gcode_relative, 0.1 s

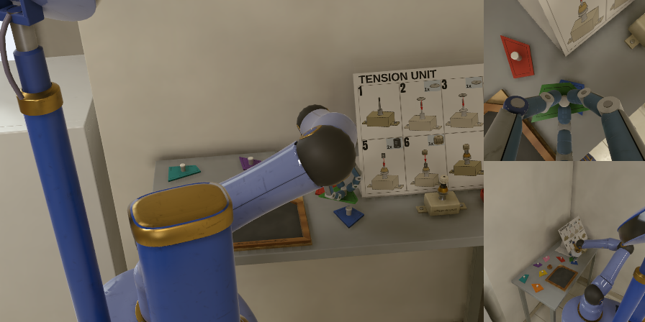R 282 -445 79, 26 -37 -89, -97 -13 -22, 10, tips 0 -13 146, 12 6 147, -11 7 146. Camera -951 113 994, 82 -22 -52, -29 -95 -7

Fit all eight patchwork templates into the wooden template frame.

G91 G1 X9.0 Y14.4 Z-0.2 A0.3 B0.0 C3.9 S0.0
